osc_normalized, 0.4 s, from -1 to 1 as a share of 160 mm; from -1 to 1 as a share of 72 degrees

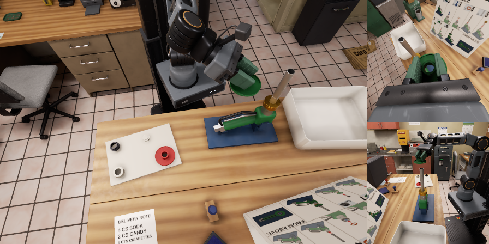R 480 18 365, 62 63 -47, 71 -70 1, 30. Base. Camera 730 -246 741, -46 15 -87, 39 92 -5

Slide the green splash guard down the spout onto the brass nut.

[0.057, 0.504, 0.105, -0.001, 0.004, 0.035, 0.56, 0.000, 0.000, 0.000]
